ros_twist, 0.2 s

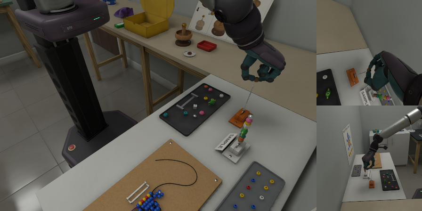R 779 148 155, 0 0 -100, 85 53 0, 3, tips 18 34 106, 18 58 108, 7 45 63, -10 42 56, -22 42 51. Camera 842 -355 477, -48 55 -68, 78 63 -4

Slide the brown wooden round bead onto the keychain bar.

twist: {linear: {x: -0.001, y: 0.001, z: -0.007}, angular: {x: 0.00, y: 0.00, z: 0.00}}
gripper: {position: 0.000}
thumb: {thumb_x: 0.000, thumb_y: 0.000, thumb_z: 0.000}
index: {index_x: 0.000, index_y: 0.000, index_z: 0.000}
middle: {middle_x: 0.000, middle_y: 0.000, middle_z: 0.000}
ring: {ring_x: 0.000, ring_y: 0.000, ring_z: 0.000}
little: {little_x: 0.000, little_y: 0.000, little_z: 0.000}
